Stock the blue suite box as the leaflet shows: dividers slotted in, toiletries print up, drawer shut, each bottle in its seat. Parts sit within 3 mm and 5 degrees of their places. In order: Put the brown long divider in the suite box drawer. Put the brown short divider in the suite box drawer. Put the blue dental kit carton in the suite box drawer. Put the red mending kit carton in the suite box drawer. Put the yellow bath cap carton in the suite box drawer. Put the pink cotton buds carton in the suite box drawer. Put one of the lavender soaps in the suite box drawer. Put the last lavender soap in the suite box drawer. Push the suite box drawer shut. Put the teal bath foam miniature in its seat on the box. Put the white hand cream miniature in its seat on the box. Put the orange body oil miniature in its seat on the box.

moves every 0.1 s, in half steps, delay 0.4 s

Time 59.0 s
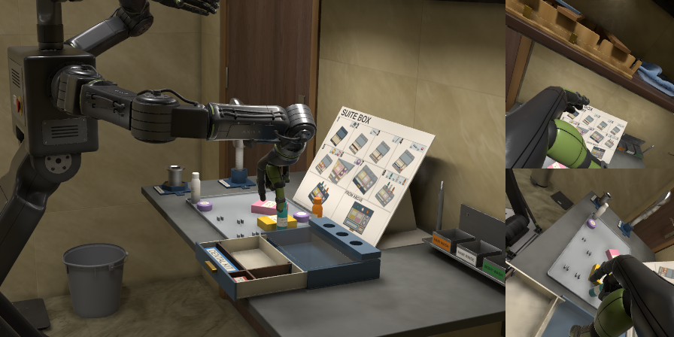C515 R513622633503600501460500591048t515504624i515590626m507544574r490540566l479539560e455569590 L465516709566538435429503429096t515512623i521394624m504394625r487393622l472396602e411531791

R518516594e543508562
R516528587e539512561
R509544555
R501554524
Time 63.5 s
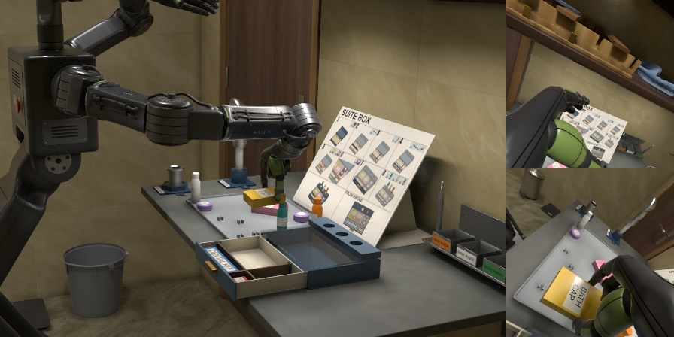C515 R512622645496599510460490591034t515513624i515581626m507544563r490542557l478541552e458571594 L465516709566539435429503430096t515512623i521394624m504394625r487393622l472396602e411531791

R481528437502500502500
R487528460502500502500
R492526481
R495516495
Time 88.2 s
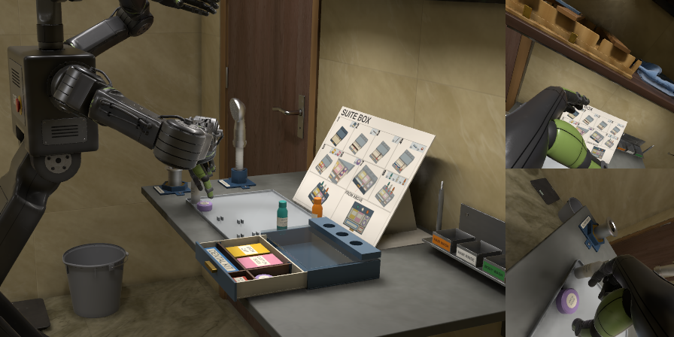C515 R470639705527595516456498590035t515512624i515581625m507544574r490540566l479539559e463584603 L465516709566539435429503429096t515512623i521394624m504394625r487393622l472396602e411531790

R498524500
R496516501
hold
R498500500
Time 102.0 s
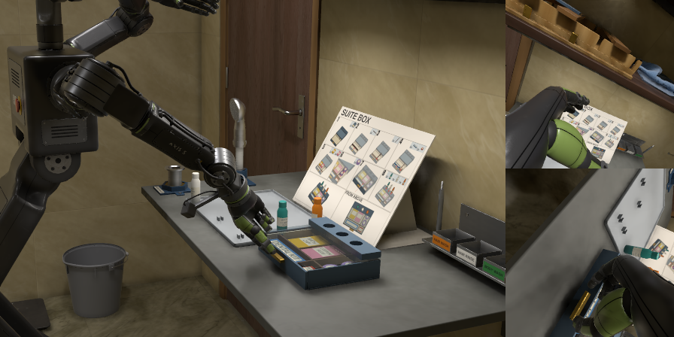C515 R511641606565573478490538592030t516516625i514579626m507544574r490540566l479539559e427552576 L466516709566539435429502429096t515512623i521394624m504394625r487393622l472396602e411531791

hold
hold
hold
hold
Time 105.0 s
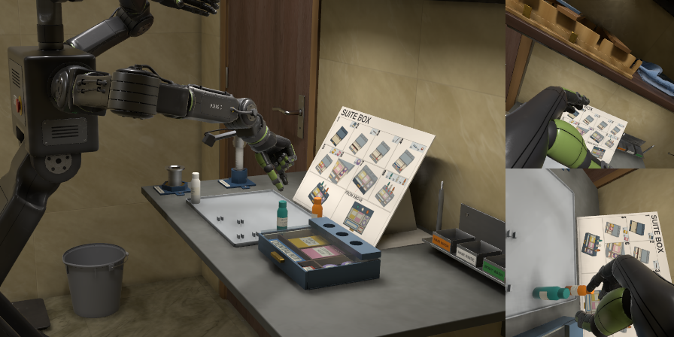C515 R520619656544589488529498596019t515523624i515571625m506543574r490540566l479539560e445555584 L466516709566539435429502429096t515512623i521394624m504394625r487393622l472396602e411531791

R496510499500500498500
R498522498
R498526500
R498526500
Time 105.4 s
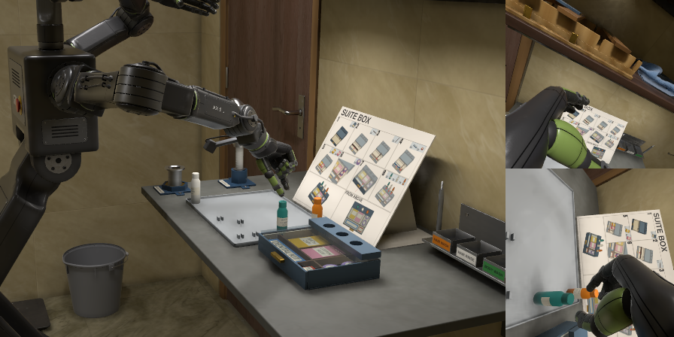C515 R520622657544589489530497595019t515523624i515571625m506543574r490540566l479539560e447554585 L466516709566538435429502429096t515512623i521394624m504394625r487393622l472396602e411531791

R498522500
R496514501
R496504501
R496500501
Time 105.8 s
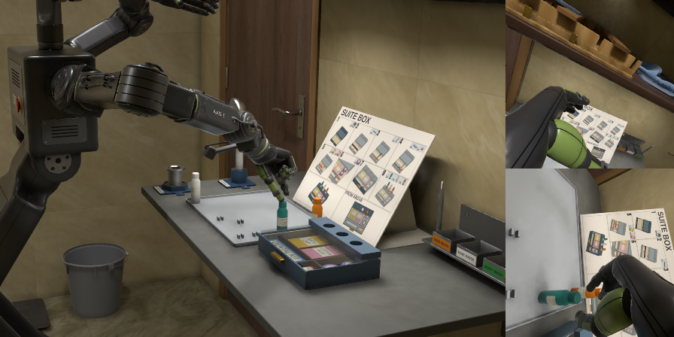C515 R520627657545589489530497595019t515523624i515571625m506543574r490540566l479539560e448555586 L465516709566539435429503429096t515512623i521394624m504394625r487393622l472396602e411531791

hold
hold
R497498503t500505500i500495500
R497500505
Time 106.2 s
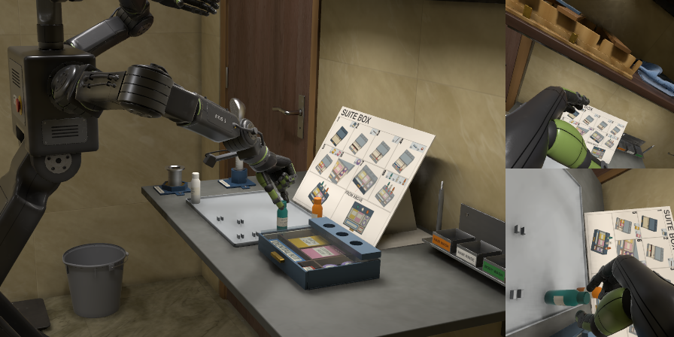C515 R521630657545589489530497595019t515523624i515571625m506543574r490540566l479539560e449555587 L466516709566539435429502429096t515512623i521394624m504394625r487393622l472396602e411531791

Ri500495500
Rt500504500i500495500
Rt500504500i500495500
Ri501495500
Rt500504500i501495500
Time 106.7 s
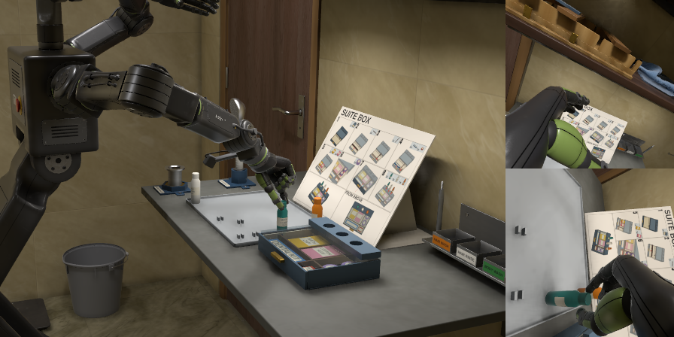C515 R520631657545589489530497595013t515528624i515567625m506543574r490540566l479539560e450555587 L465516709566539435429502429096t515512623i521394624m504394625r487393622l472396602e411531791

R496496501t500501500i500498500
R498486500t500505498i500494498m500500499r500500499l500500499
R498472500t501510497i502490496m500500497r500500497l501500497
R497454503t501512496i502489496
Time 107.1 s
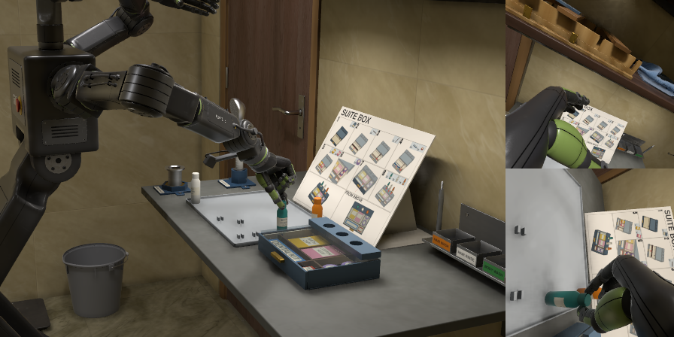C515 R520631658545589489530497595007t515531624i516562626m506544574r490540566l479539560e450555587 L465516709566539435429502429096t515512623i521394624m504394625r487393622l472396602e411531791

R498442498t501512497m500500497r500500497l501501497
R502438483500498500500i501490497m500500497r500500497l501500497
R505442470500496500500t501512497m500500497e471504480
R513454458500494500500t501513496i502489496m500500497r500500497l500500498
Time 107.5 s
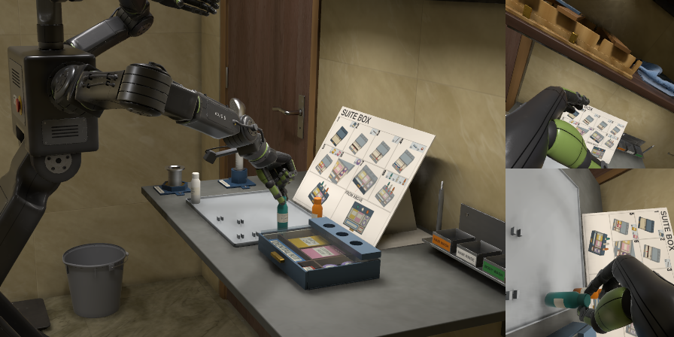C515 R521627657545589489530497595006t515531624i516560625m506544572r491540564l479539558e449554587 L466516709566539435429502429096t515512623i521394624m504394625r487393622l472396602e411531791

R522468446500492500500i502488496m500500497r499500497l500500498
R535480439500490500500t501512496m500500497l500500498
R547486438500486500500m500500497r500501497l500501498
R553492447500486500500
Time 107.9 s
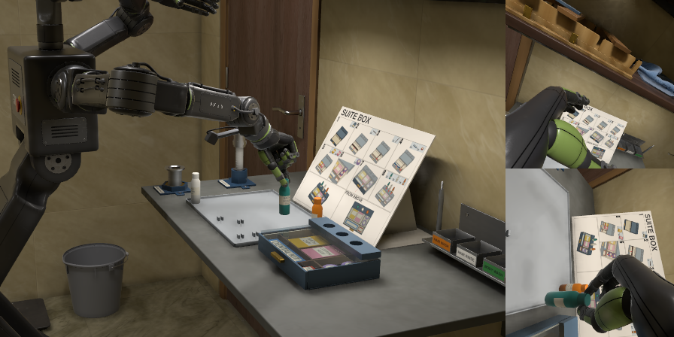C515 R522615653545589490528496596005t515532624i516560625m507544569r491540561l480539555e444555583 L465516709566538435429503430096t515512623i521394624m504394625r487393622l472396602e411531791

R556498456498488498500m500500497l500501499
R556502469498490498500
R556500483498492500500m500501498r499501499l500501499
R542506494498494500500
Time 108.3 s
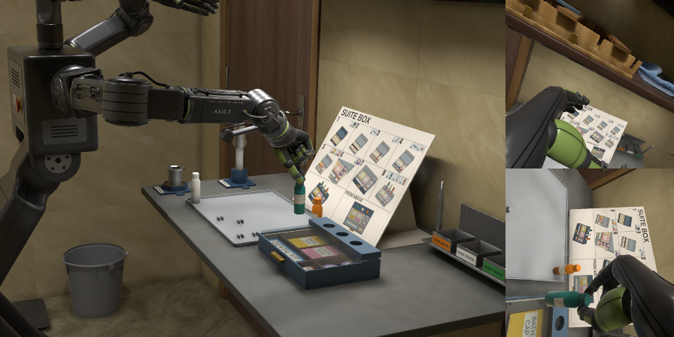C515 R531611639546589495519496598005t515532624i516560625m507544565r490540558l479540552e441559581 L465516709566538435429502430096t515512623i521394624m504394625r487393622l472396602e411531791

R525514500
R510510500r500502499
hold
R496496499500500498500
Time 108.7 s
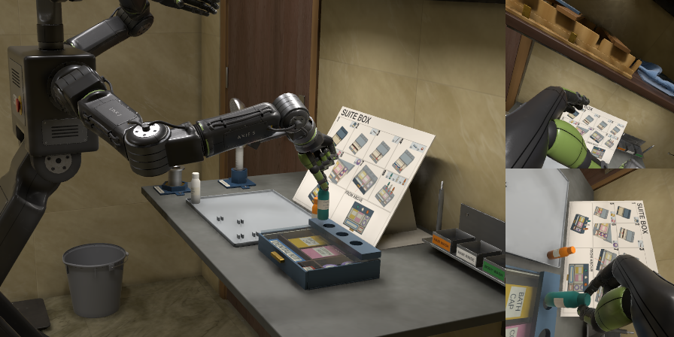C515 R544612633546589498512496599005t515532624i516560625m507545563r490541557l478541551e450584590 L466516709566539435429502429096t515512623i521394624m504394625r487393622l472396602e411531791

hold
hold
hold
R498500502498500502500
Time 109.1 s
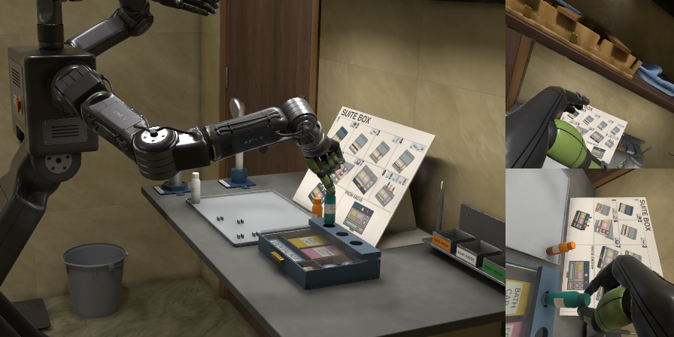C515 R546615633546589498511496599005t515532624i516560625m507545562r490543556l478541551e454587593 L465516709566538435429503429096t515512623i521394624m504394625r487393622l472396602e411531791

R501504504497500505500
R500506502
R498504500
R496506501
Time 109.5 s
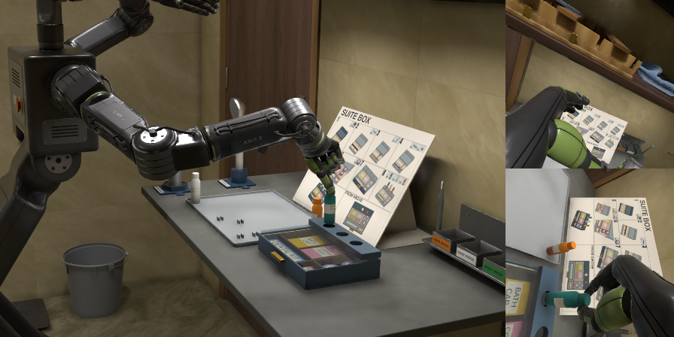C515 R546615633546589498511496599005t515532624i516560625m507545562r490543556l478541551e453587593 L466516709566539435429502429096t515512623i521394624m504394625r487393622l472396602e411531791

R496506501
R496506501
R496504501
R497506503
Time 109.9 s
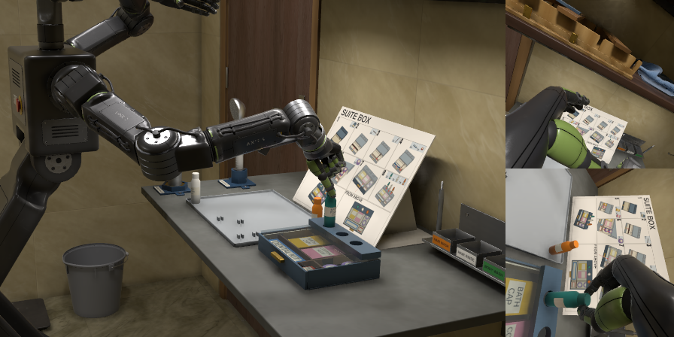C515 R547617633544590497511498599005t515532624i516560625m507545562r490543556l478541551e455587595 L466516709566539435429502429096t515512623i521394624m504394625r487393622l472396602e411531791

R497506503
R496506501
R496504501
R498502500
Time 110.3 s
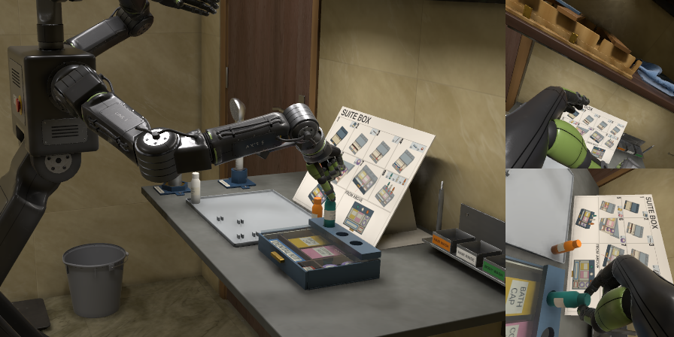C515 R547618633544590497511498599005t515532624i516560625m507545562r490543556l478541551e454588594 L465516709566539435429502429096t515512623i521394624m504394625r487393622l472396602e411531791

hold
hold
R496500501t502510497i502491497
Rt501504499i501496499
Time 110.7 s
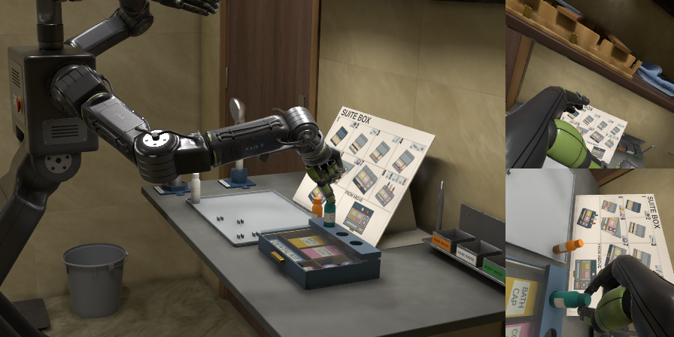C515 R547620633544590497511498599005t515532624i516560625m507545562r490543556l478541551e454589594 L465516709566538435429502429096t515512623i521394624m504394625r487393622l472396602e411531791

Rt500499500i500501500
R498496500t500497500i499503500
R498486500t500495500i499505500
R495472503t500492500i499509500m500500502r500499502l501498502
R484460512500496500500t500494500i500507500m500499507r500498506l500498505
R471452525500490500500i500504500m500499506r500499505l501498505
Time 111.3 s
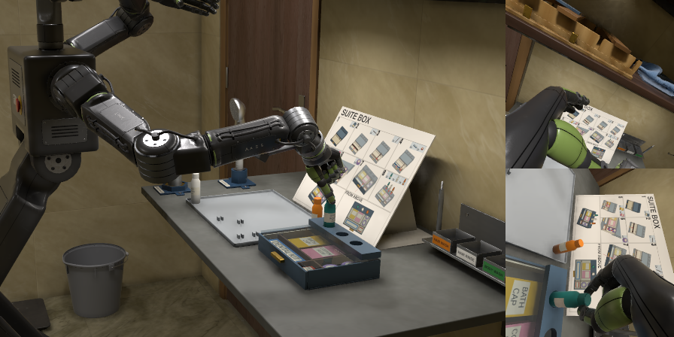C515 R547620633544590497511498599007t515532624i516561625m507545562r490543556l478541551e454589594 L466516709566539435429502429096t515512623i521394624m504394625r487393622l472396602e411531791

R451456546500482500500m500500506r500499503l500499503
R434464562500476500500m499500506r500498504l500500502
R426474570502472500500l500500502
R423480575502470500500
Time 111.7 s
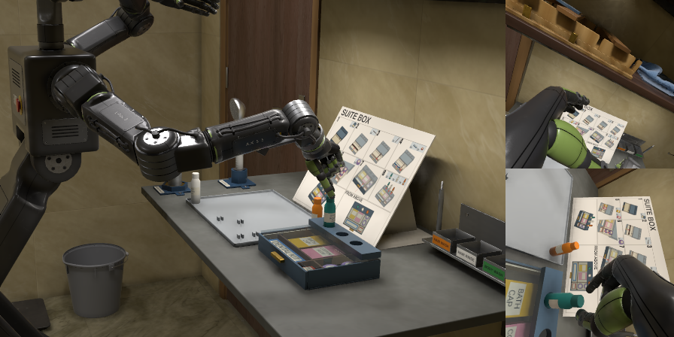C515 R546615634544590498510498599018t515524624i515569625m507544565r490542558l479540553e454587594 L466516709566539435429502430096t515512623i521394624m504394625r487393622l472396602e411531791

R421486578500470500500r500500502l501500502e494494493
R421490578500472500500m500500501
R423492577502472502500r500501501
R421496578502470502500r500501501l500500501
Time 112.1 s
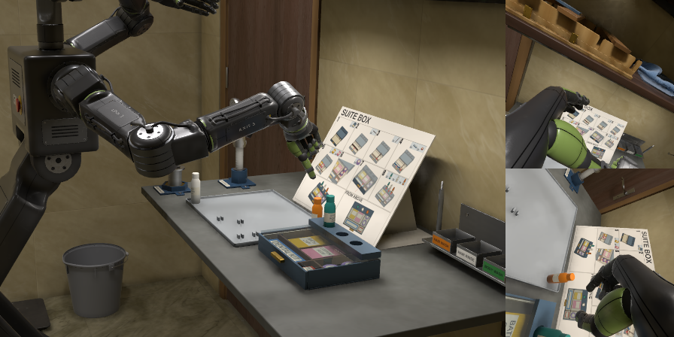C515 R533608647544590505493498600019t515523624i515570625m506544573r490539564l478539557e452585591 L465516709566538435429503430096t515512623i521394624m504394625r487393622l472396602e411531791

R421498578500470500500
R423502577500470500500
R423502577502470500500
R423506577502470502500
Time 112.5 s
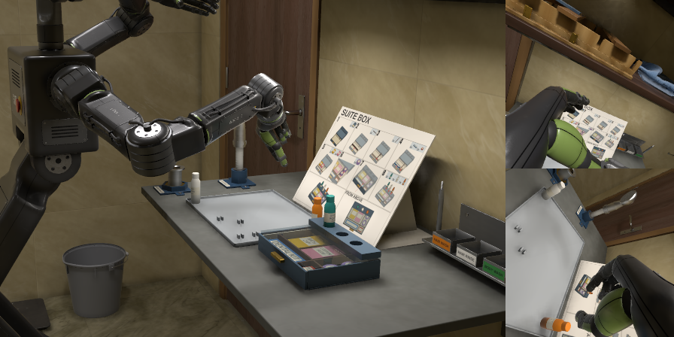C515 R516606665542589515472498596019t515523624i515571625m506543574r490540566l479539559e451584591 L465516709566538435429502429096t515512623i521394624m504394625r487393622l472396602e411531791

R423510577500470500500
R423512577500472500500
R423514577502472500500
R425518575502470500500
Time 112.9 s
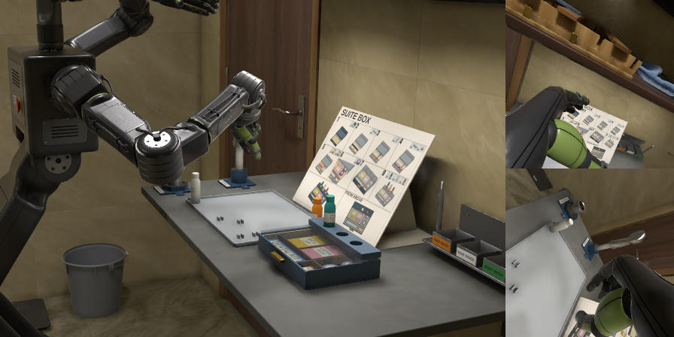C515 R499607682538589524451498587019t515523624i515571625m506543574r490540566l479539560e455590596 L466516709566539435429502429096t515512623i521394624m504394625r487393622l472396602e411531791

R426524572500472500500
R428528572500474502500
R436530562502476502500
R448532551502480500500
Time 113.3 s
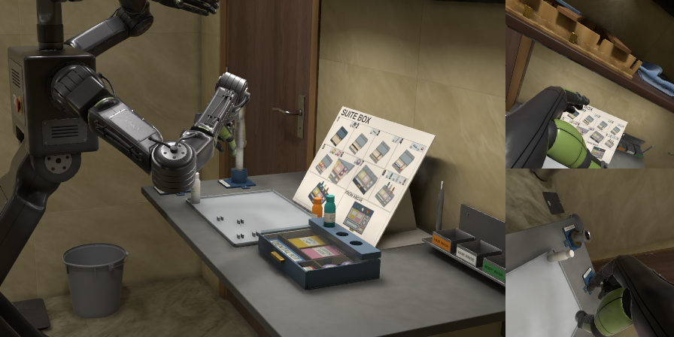C515 R483610699532589532433498574019t515523624i515571625m506543574r490540566l479539560e461598607 L466516709566539435429502429096t515512623i521394624m504394625r487393622l472396602e411531791

R466534532500488500500
R483532514500494500500
R493518504
hold
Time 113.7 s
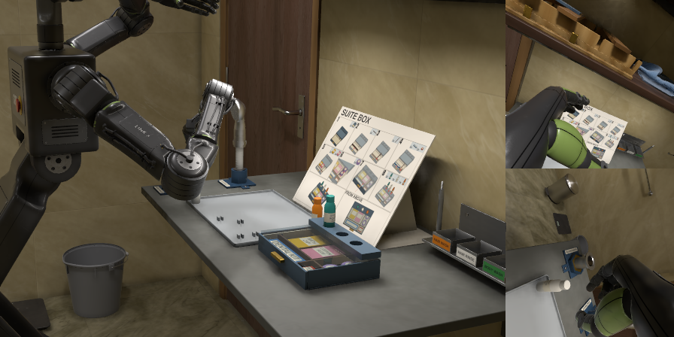C515 R468616715524589538419497559019t515523624i515571625m506543574r490540566l479539560e464606620 L465516710566539435429502429096t515512623i521394624m504394625r487393622l472396602e411531790

R498498500
hold
R498500500
R498510500
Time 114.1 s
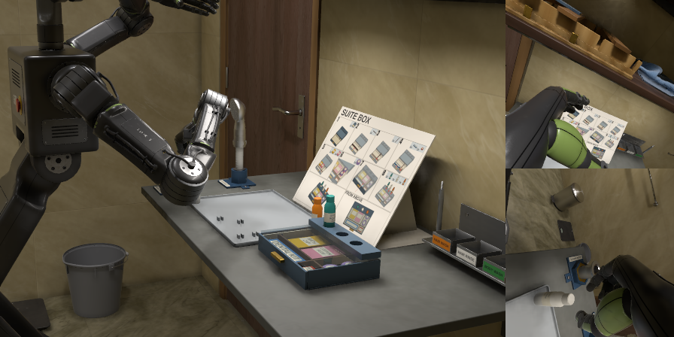C515 R463623719522589539416497554019t515523624i515571625m506543574r490540566l479539560e463610624 L465516709566539435429502429096t515512623i521394624m504394625r487393622l472396602e411531790

R498522500
R498526500
R498526500502500498500
R498520500
R496514501
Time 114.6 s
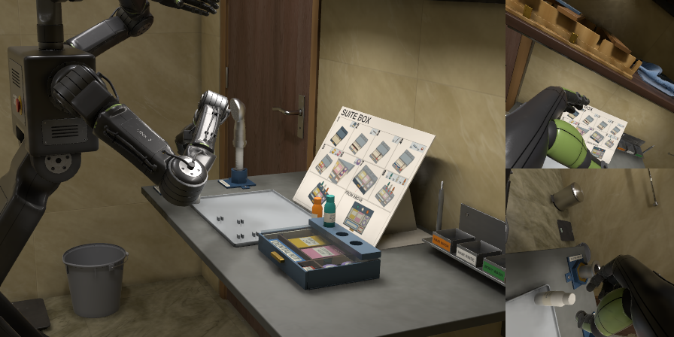C515 R463624719522589540416497554019t515523624i515571625m506543574r490540566l479539560e463610623 L465516709566538435429502429096t515512623i521394624m504394625r487393622l472396602e411531790

R496506501
hold
hold
R496500501t500504500i500495500
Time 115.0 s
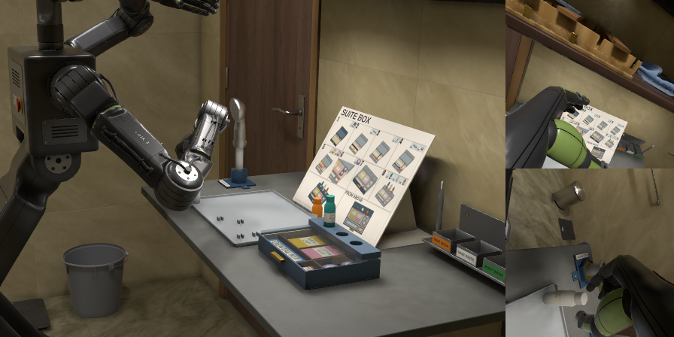C515 R464630719523589540416497554019t515523624i515571625m506543574r490540566l479539560e461612622 L465516709566539435429502429096t515512623i521394624m504394625r487393622l472396602e411531790

hold
Ri500495500
R498498500t500503501i500495500
Ri500495500
Rt500503500i500495500
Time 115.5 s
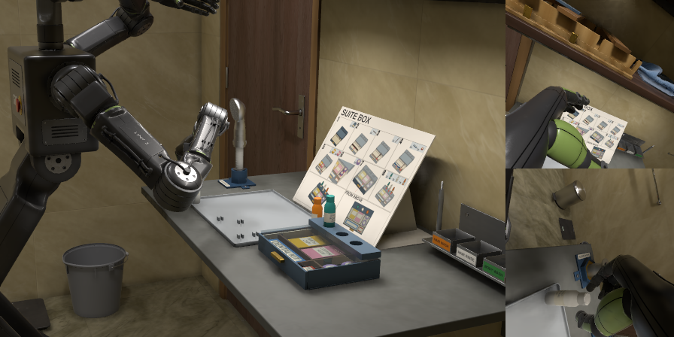C515 R463631719523589540416497554018t515524624i515570625m506543574r490540566l479539560e460612622 L465516709566539435429502429096t515512623i521394624m504394625r487393622l472396602e411531790

Rt500505500i500495500
Rt500506500i501495500
R498486500t500502499i500497499
R501472496500502500500t501505498i501493497m500500499r500500499l500500499
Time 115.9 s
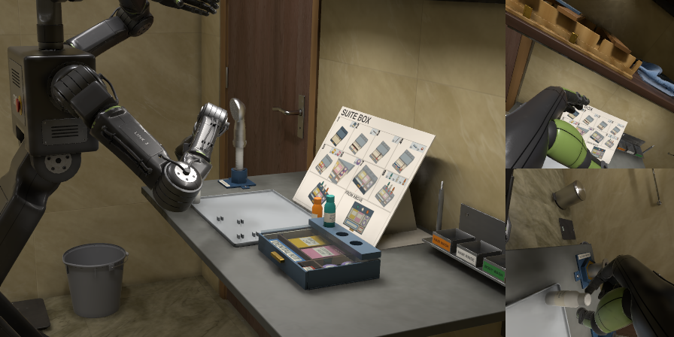C515 R463631719523589540416497554010t515528625i515563626m506544574r490540566l479539560e460612622 L465516709566538435429502429096t515512623i521394624m504394625r487393622l472396602e411531790

R512460483500506500500t501510497i502489496m500500497r500500497l501500497
R527454467500512500500t501512496i502489496
R542450451500516500500t501513497m500500497r500500497
R552450439500520500500i501489497m500500497r500500497l501500497
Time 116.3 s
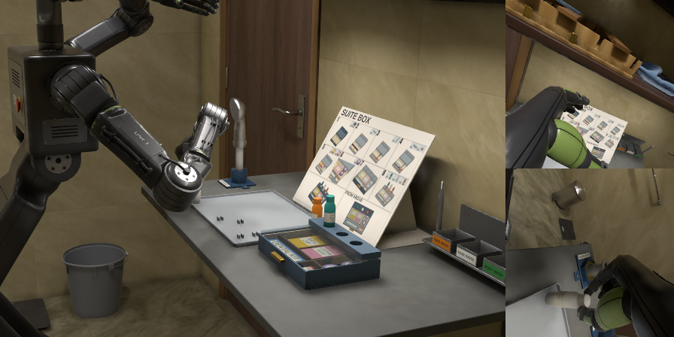C515 R464630719523589540416497554007t515531625i516561626m506544574r490540566l479539560e461612622 L465516709566539435429502429096t515512623i521394624m504394625r487393622l472396602e411531790

R557454434498522500500t501512497m500500497
R558456431498522500500t501512496i502488496m500500497r500500497
R560458431500522500500t501512496m500500497r500500497l500500498
R562460430500524500500m500500497l500500498
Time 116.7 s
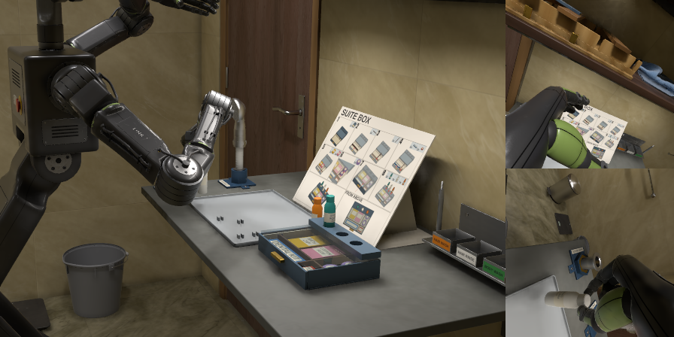C515 R470621712526589538421497561006t515531624i516559625m506544571r490540563l479539557e462606616 L465516709566538435429502430096t515512623i521394624m504394625r487393622l472396602e411531790

R562464430500524500500t501513496m500500497r499501497
R562466428500524500500m500500497l500501499
R563468428498524498500
R563470428498524498500m500501498r500501499l500501499
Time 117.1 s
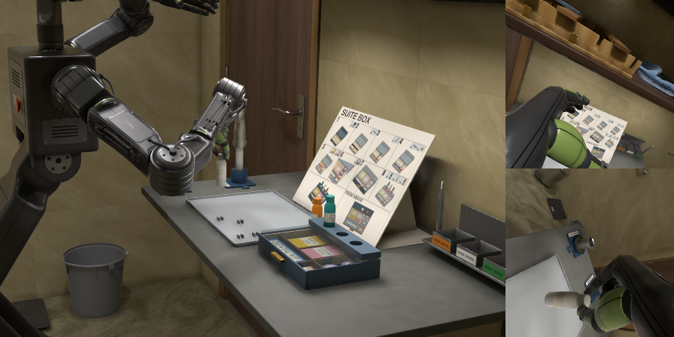C515 R483611696532589533432497573006t515531624i516559625m506544568r491540560l480539554e459597603 L466516709566538435429502430096t515512623i521394624m504394625r487393622l472396602e411531790

R563472428500524500500
R561474426500524500500e484466477
R563476426500524498500r500501499l500501499e487468480
R565478427498526498500
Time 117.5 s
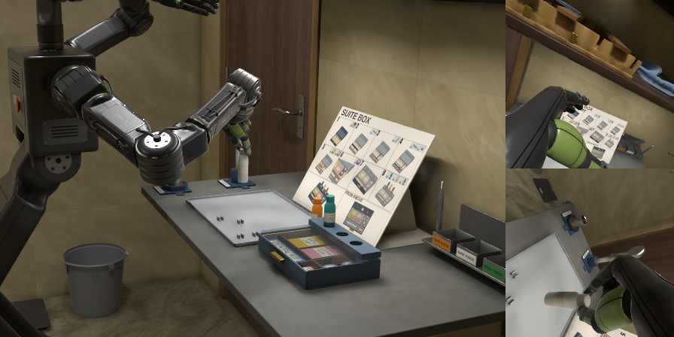C515 R498604680537589527446497584006t515531624i516559625m506544564r490541557l479540552e454589594 L465516709566538435429502430096t515512623i521394624m504394625r487393622l472396602e411531791

R563480428498526500500
R563482426500524500500
R565484426500524498500
R565486427498526498500
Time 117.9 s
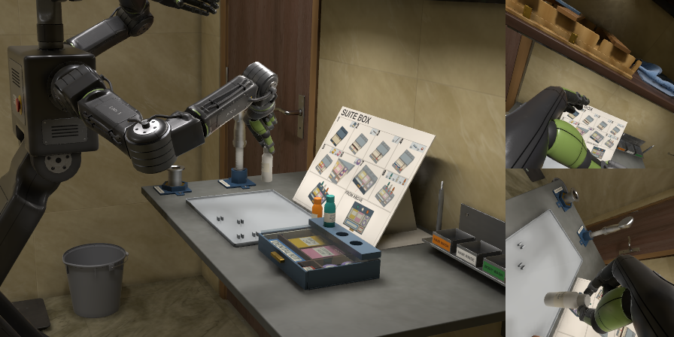C515 R513599663541589520463496593006t515531624i516559625m506545563r490542557l479541551e451581589 L465516709566538435429503429096t515512623i521394624m504394625r487393622l472396602e411531791

R565490427498526498500
R565494426498526498500
R565500427500524498500
R564508430500524498500
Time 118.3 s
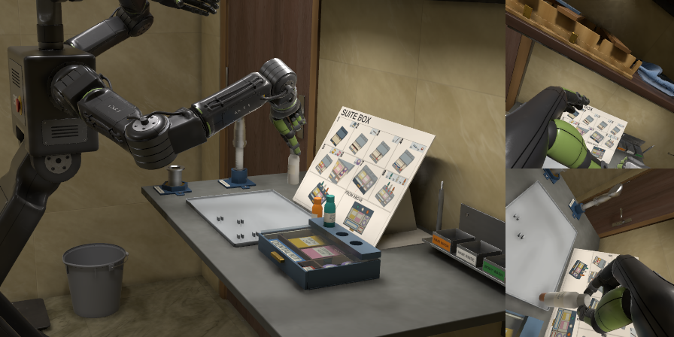C515 R528595646544589512481496598006t515531624i516559625m506545563r490542556l478541551e452580590 L466516709566539435429502429096t515512623i521394624m504394625r487393622l472396602e411531791

R553530443498520498500
R536552459498514498500
R516566480498508498500
R503568495
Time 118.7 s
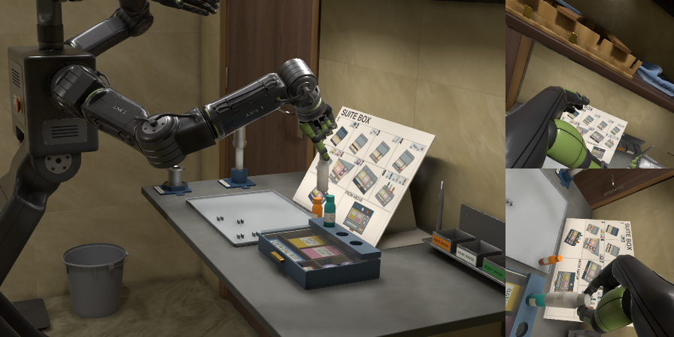C515 R543595629546589503500496600006t515531624i516559625m506545563r490542556l478541551e457580594 L465516709566539435429502429096t515512623i521394624m504394625r487393622l472396602e411531791

R496554501
R497536503
R497516503
R496504501
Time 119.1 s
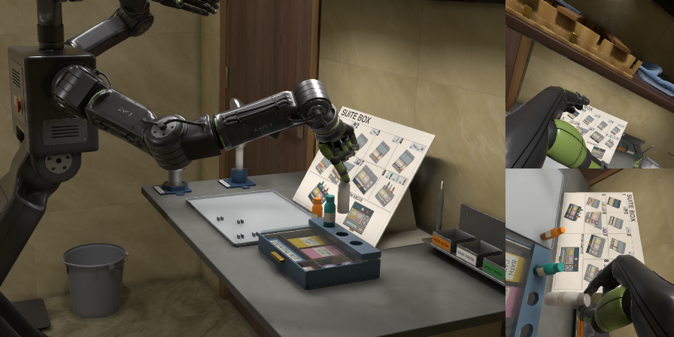C515 R552605619546589498511497599006t515531624i516559625m506545563r490542556l478541551e459583598 L466516709566539435429502429096t515512623i521394624m504394625r487393622l472396602e411531791

R496498501500500500500
R496496501
R497496503
R497498505
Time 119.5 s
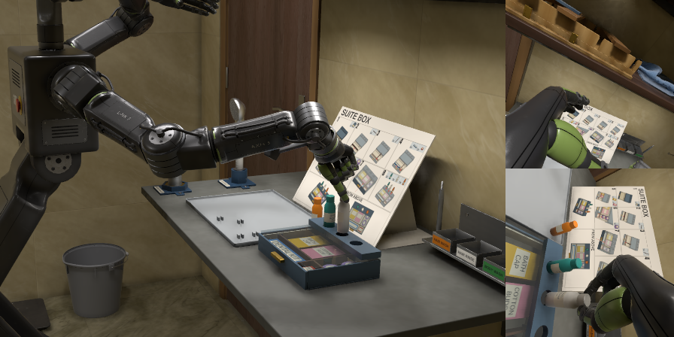C515 R552615619546589497511497599006t515531624i516559625m506545563r490542556l478541551e458586597 L465516709566539435429503429096t515512623i521394624m504394625r487393622l472396602e411531791

R497502507498500502500
R497502505
R497500503
R496502501
R496506501
